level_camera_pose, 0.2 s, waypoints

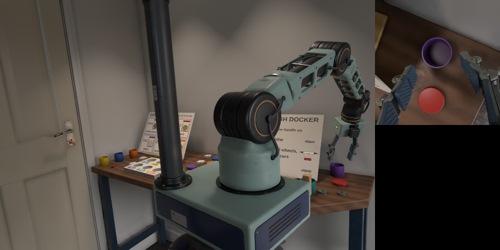R 628 374 1078, 1 94 35, 100 0 -2, 72. Base. Camera 472, -1 17 99, 100 8 0
R657594520501594535600500498072 B500500500

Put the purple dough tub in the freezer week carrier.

R658596521499593538600500502072
